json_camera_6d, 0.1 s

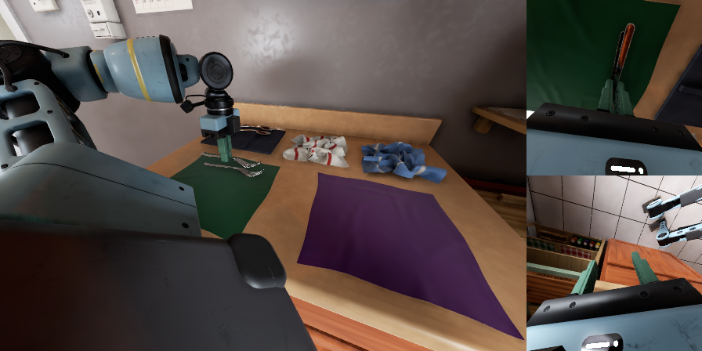R 313 229 -24, 0 83 56, -99 7 -11, 60. L -105 -55 499, 0 84 55, 36 -51 78, 7. Base. Head 66 35. Camera 1180, 0 -82 -57
{"right": {"position": [0.313, 0.229, -0.024], "rotation": [0.130, 0.557, -0.820, -0.991, 0.074, -0.107], "gripper": 0.060}, "left": {"position": [-0.105, -0.055, 0.499], "rotation": [-0.933, -0.197, 0.303, 0.361, -0.513, 0.779], "gripper": 0.007}, "base": [0.000, 0.000, 0.000], "head": [1.149, 0.602]}

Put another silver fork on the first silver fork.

{"right": {"position": [0.313, 0.229, -0.024], "rotation": [0.130, 0.557, -0.820, -0.991, 0.074, -0.107], "gripper": 0.060}, "left": {"position": [-0.105, -0.049, 0.499], "rotation": [-0.932, -0.195, 0.304, 0.361, -0.512, 0.780], "gripper": 0.004}, "base": [0.000, 0.000, 0.000], "head": [1.149, 0.602]}
